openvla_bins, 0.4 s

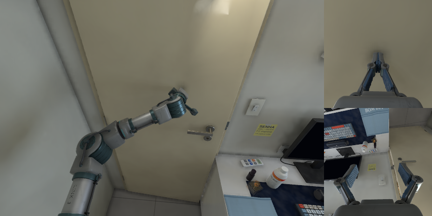R 465 161 373, 6 55 83, -98 -12 15, 96. L 96 -86 769, 21 -38 90, -65 64 42, 0. Base. Head 11 38. Camera 1739, 0 -79 -62

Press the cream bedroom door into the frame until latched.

128 128 128 128 128 128 255 131 114 146 128 128 128 0 128 128 128 128 128
